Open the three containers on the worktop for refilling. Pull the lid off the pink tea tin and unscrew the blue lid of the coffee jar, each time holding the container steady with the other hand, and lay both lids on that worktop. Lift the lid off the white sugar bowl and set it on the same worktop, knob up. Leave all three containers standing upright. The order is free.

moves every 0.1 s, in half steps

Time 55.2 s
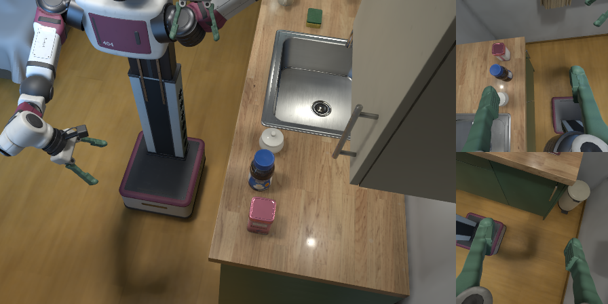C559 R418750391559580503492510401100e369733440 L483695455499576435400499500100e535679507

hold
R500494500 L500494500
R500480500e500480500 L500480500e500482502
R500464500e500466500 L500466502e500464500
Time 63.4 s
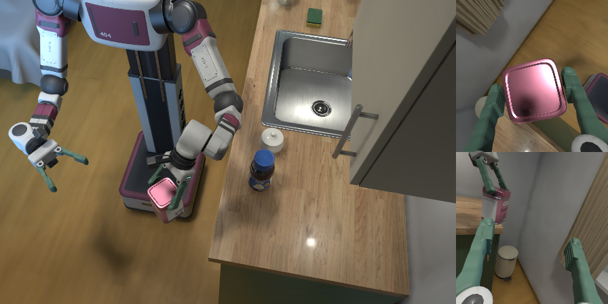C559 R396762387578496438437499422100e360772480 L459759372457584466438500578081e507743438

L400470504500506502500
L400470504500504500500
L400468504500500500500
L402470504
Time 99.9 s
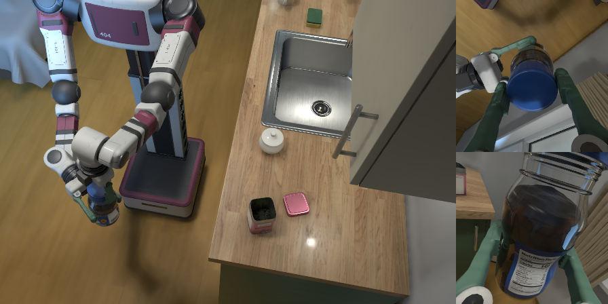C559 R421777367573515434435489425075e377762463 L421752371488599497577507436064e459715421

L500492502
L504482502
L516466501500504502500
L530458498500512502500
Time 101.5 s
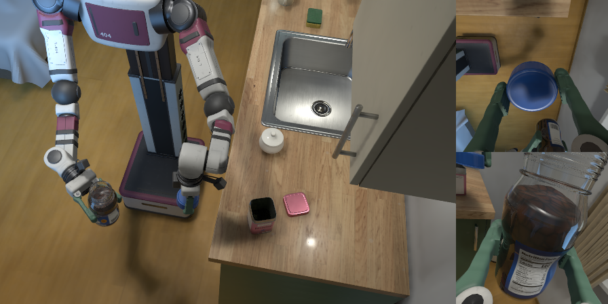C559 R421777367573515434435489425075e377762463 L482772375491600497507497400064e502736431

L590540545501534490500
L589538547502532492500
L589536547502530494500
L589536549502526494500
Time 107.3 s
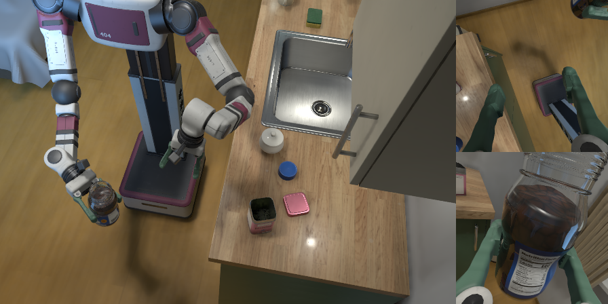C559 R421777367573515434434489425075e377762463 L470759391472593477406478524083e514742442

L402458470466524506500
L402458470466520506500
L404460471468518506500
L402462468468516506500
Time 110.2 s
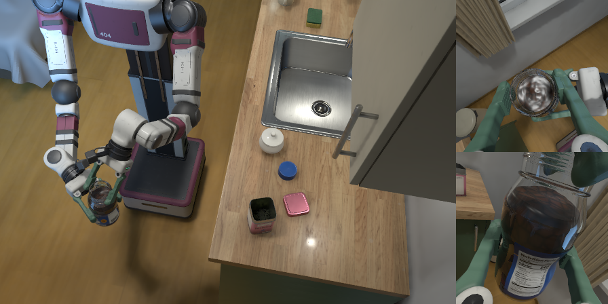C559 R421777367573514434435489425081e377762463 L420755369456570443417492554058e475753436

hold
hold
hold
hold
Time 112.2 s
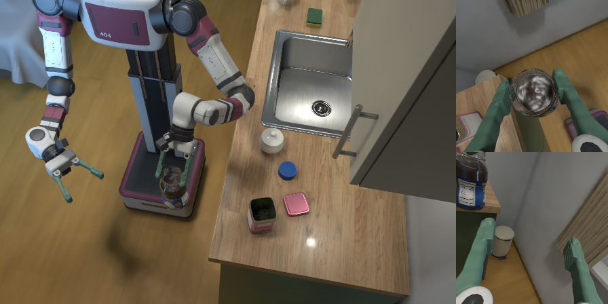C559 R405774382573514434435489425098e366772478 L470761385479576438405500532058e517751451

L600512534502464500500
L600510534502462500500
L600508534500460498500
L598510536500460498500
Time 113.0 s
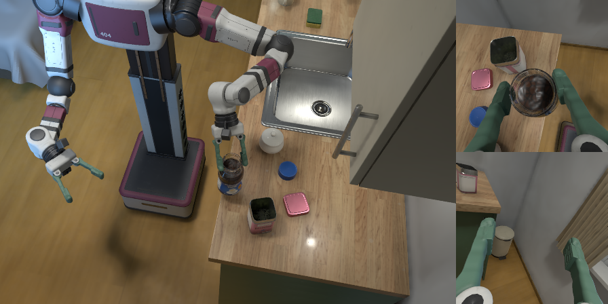C559 R405773382573514434435489425098e366772478 L514767400519576438405499470058e545722476

L598512540500454498500
L598516542502454500500
L586522537502460500500
L566530530500468498500
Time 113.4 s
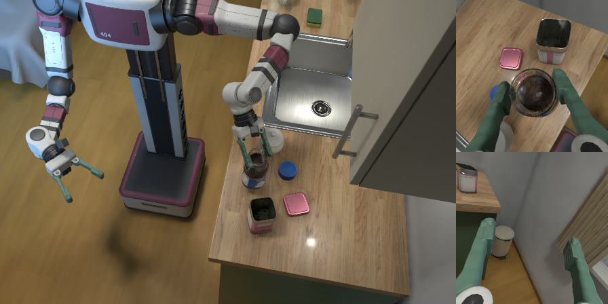C559 R405773382573514434435489425098e366772478 L534772408537576447418499442058e547707481

L541534520500480498500
L516532509
L500522502
L496512500
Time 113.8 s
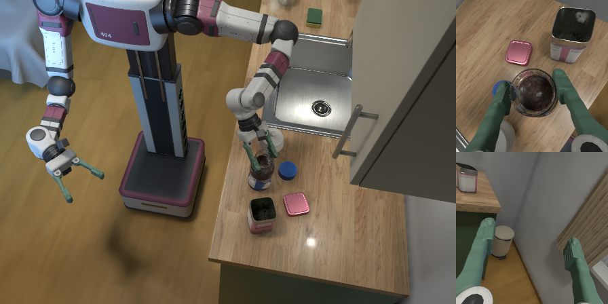C559 R405774382573515434435489425098e366772478 L538778410541576449422500437058e547714484

hold
L498500502
hold
hold
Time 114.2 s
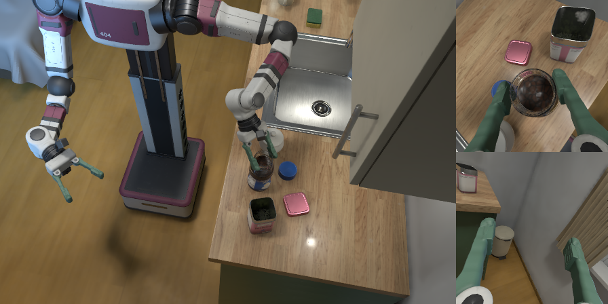C559 R405773383573514434435489425098e366772478 L538778410541576449422500437058e547716484

hold
hold
R500500500
R500500498
hold
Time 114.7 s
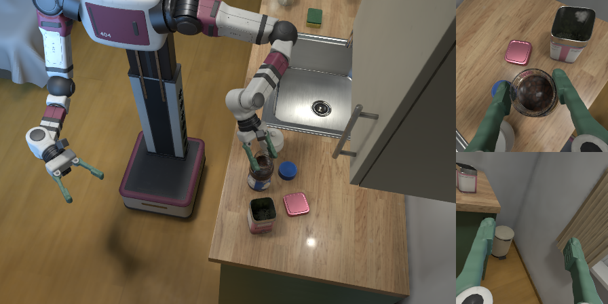C559 R405774382573514434435489425098e366772478 L538778410541576449422500437058e547716484

R500500500
hold
L500500500500500502523
hold
hold
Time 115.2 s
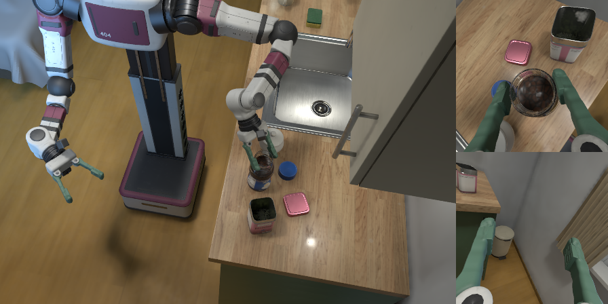C559 R405774382573514434435489425098e366772478 L538779410540576449422499437060e547715484

hold
hold
hold
hold
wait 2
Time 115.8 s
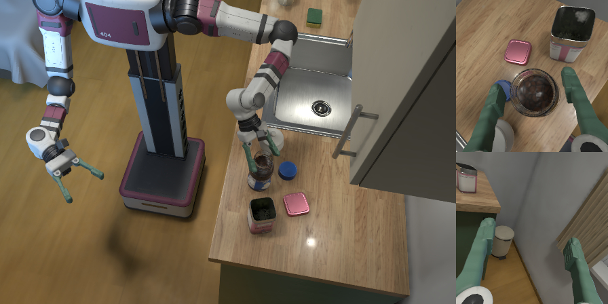C559 R405774382573514434435489425098e366772478 L538779410540576449422499437081e547715484

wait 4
L498500498
hold
L500500500
hold
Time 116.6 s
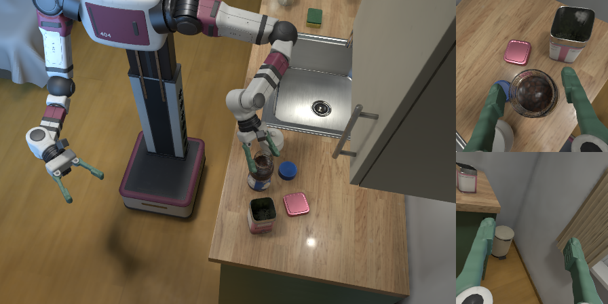C559 R405774382573514434435489425098e366772478 L538779410540576449422499437081e547716484

L500498502
L498492504
L496480506
L489454513500498500500
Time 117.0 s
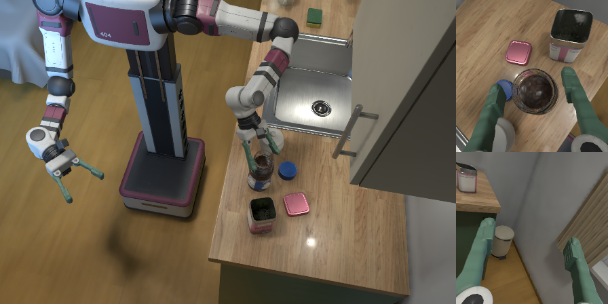C559 R405774382573514434435489425098e366772478 L537775411540576449422499437081e548712483

L485436521500494502500
L490452532494474508500
L496478538487450513484
L504492540483440517500
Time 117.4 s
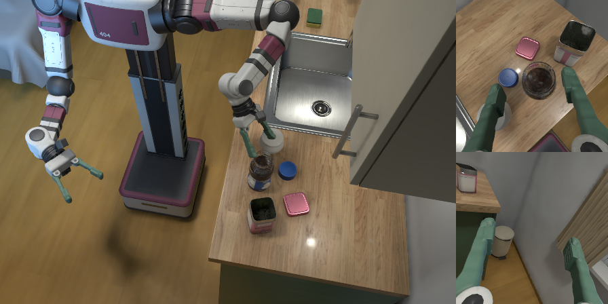C559 R404774382573514434434489425098e366772478 L535767418547576455441489420081e545694480

L510498543481440517500
L512502545483438515500
L507506548487438515500
L505510558493438514500
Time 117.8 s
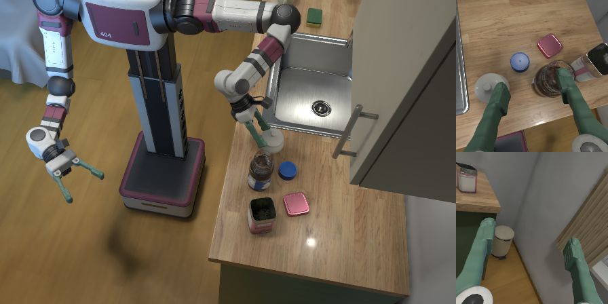C559 R405774382573514434435489425098e366772478 L537767428556578470485474405065e546697480

L504516566501438510500
L506526572520454505500
L508532575536472504500
L505528556536488506500
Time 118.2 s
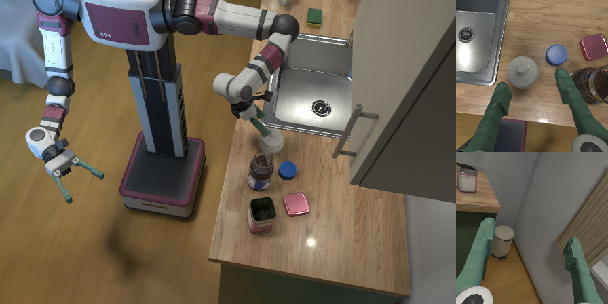C559 R405774382573514434435489425098e366772478 L538773444557582501516490402065e547708482

L500518534528500506500
L499506516514502503500
L498500504
hold
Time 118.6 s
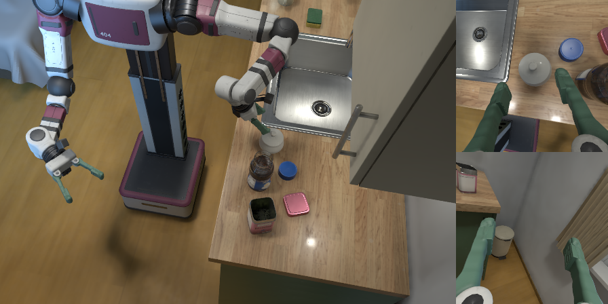C559 R405774382573514434435489425098e366772478 L538775447555583508515500401065e547711483

hold
L506510500500500500474
L514520503
L524536503
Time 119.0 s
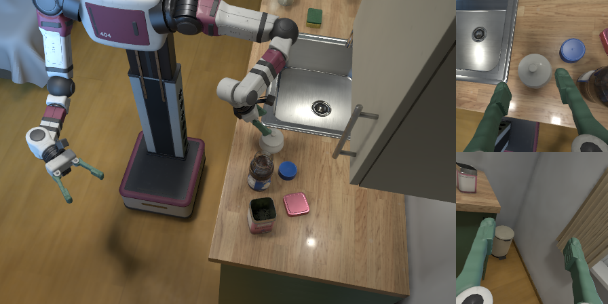C559 R405774382573514434435489425098e366772478 L540778447555583508515500401065e548713484

L532548506
L536556506
L536556506
L528544504
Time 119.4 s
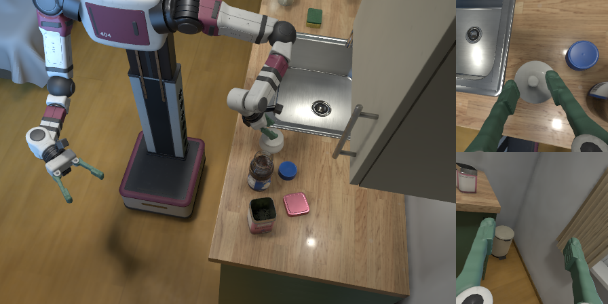C559 R405774382573514434435489425098e366772478 L548790448555583509516500401039e548720489

L518530503500500500460
L510516503
L504508500
hold
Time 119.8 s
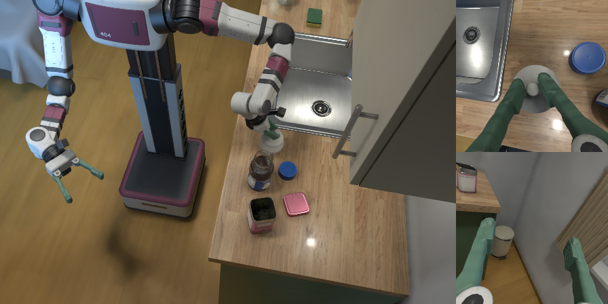C559 R405774382573514434435489425098e366772478 L550793449555583509516500401019e547723491

hold
hold
hold
hold
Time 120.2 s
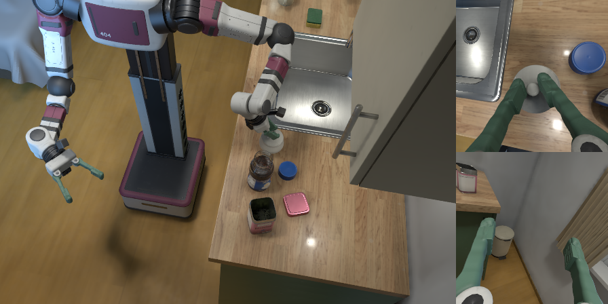C559 R405774382573514434435489425098e366772478 L550793449555583509516500401018e547724491

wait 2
L500494500
L502486500
L508468496
L523456491500500498500
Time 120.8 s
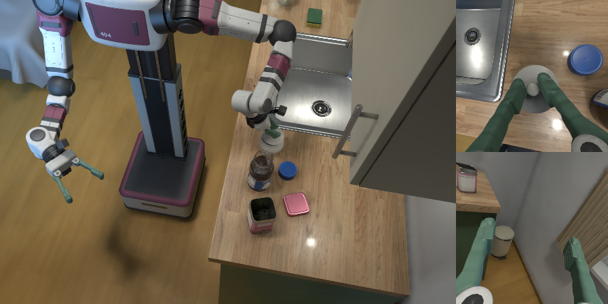C559 R405774382573514434435489425098e366772478 L550790448555583508515500401018e548718490

L553470477500504498500
L584492465502510500500
L597512457500522502500
L599528457498536502500
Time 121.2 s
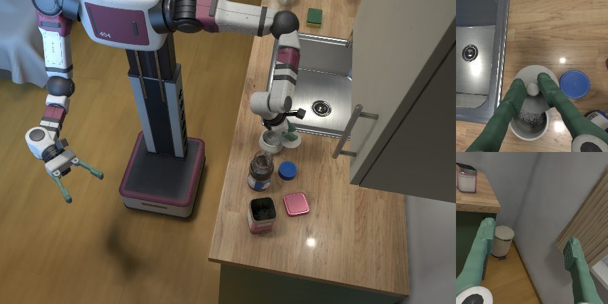C559 R405774382573514434435489425098e366772478 L566787441555583505507501400018e548710488

L590538463498544500500
L580540468498548500500
L564538474498548500500
L549536479498544500500
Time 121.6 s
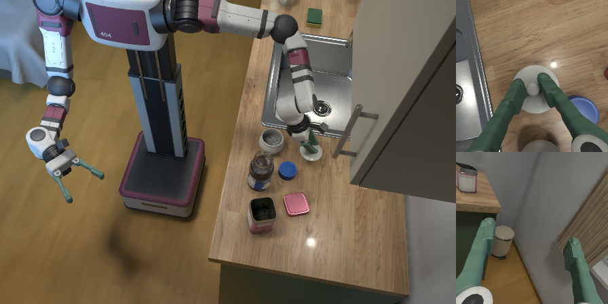C559 R405774382573514434435489425098e366772478 L584795434552584486473500404018e548717491

L539542482498538498500
L531546488498530496500
L516542495498516496500
L502536498
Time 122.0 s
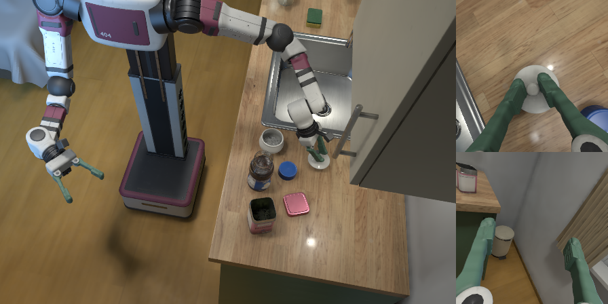C559 R405774382573515434435489425098e366772478 L591804431549583474454500411018e547727493

L496524500
L498510500
L498504500
hold
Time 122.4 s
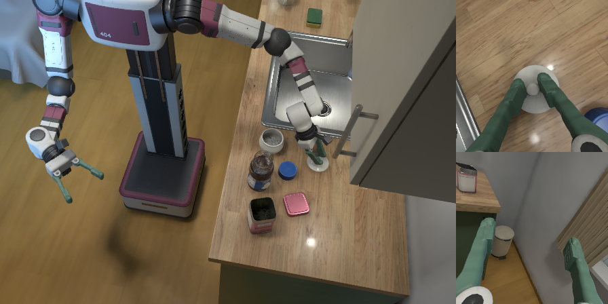C559 R405774382573514434435489425098e366772478 L591808431550583474454500411018e546731493

hold
L500500502500500500520
hold
L500500500
hold
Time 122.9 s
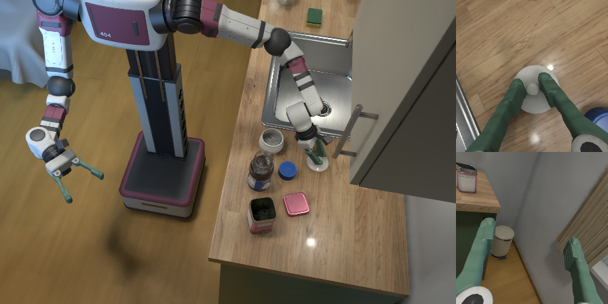C559 R405774382573514434435489425098e366772478 L591808431550583474454500411023e546730493

hold
hold
hold
hold
L498494500
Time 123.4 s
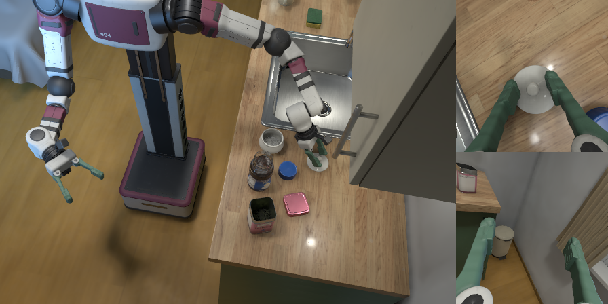C559 R405774382573514434435489425098e366772478 L591808431550583474454500411038e546731493

L498486502
L496470504
L492452506500500500540
L483436511498500500540
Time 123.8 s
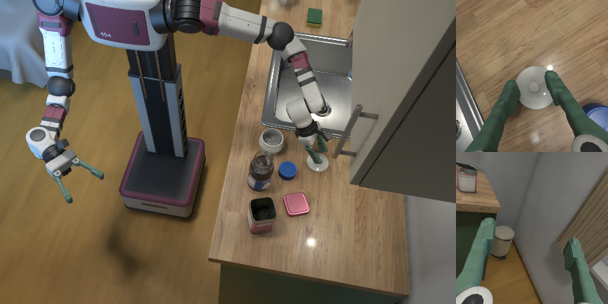C559 R405774382573514434435489425098e366772478 L590801432550583474453500412038e548723494

L473432515496500502540
L469444516498500502540
L469462514502500500540
L477478511504500500540
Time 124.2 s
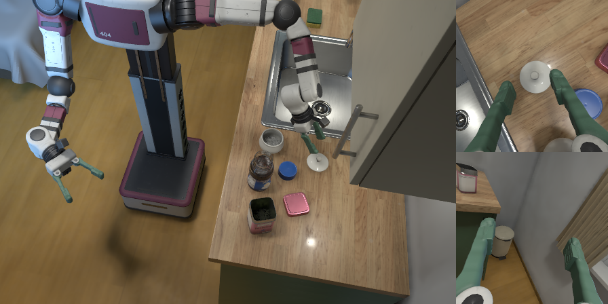C559 R405773382573514434435489425098e366772478 L584789435550582472453499412055e548701490

L488490507504500500540
L494496504502500500536
hold
hold
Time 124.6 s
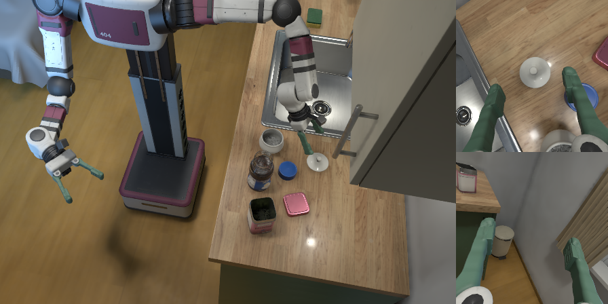C559 R405774382573514434434489425098e366772478 L582788436550583474453500412087e547696487

hold
hold
hold
hold
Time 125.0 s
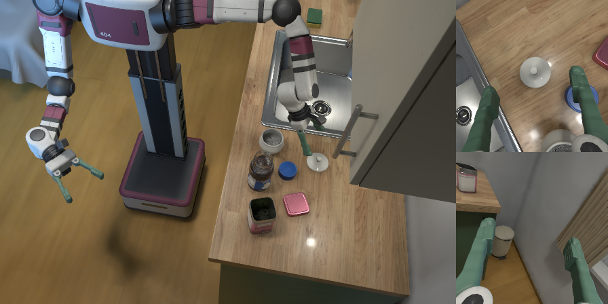C559 R405774382573514434435489425098e366772478 L582788436550583474453500412100e547696487

hold
hold
hold
hold
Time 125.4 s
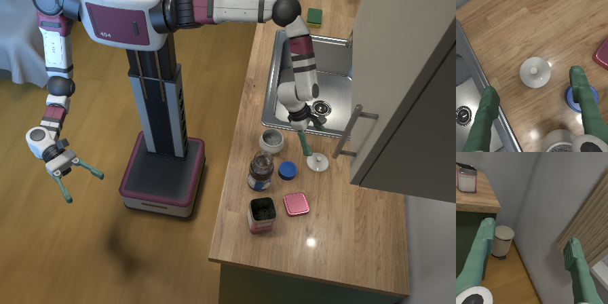C559 R405774382573514434435489425098e366772478 L582788436550583474453500412100e547696487

hold
hold
hold
hold
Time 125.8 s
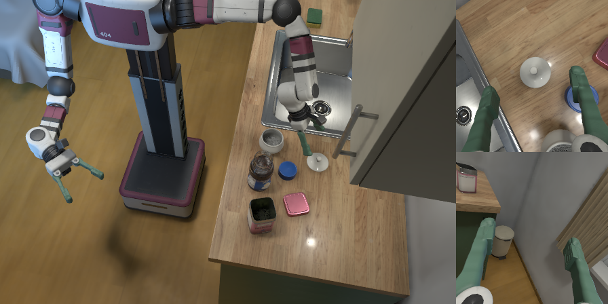C559 R405774382573514434435489425098e366772478 L582788436550583474453500412100e547696487

done
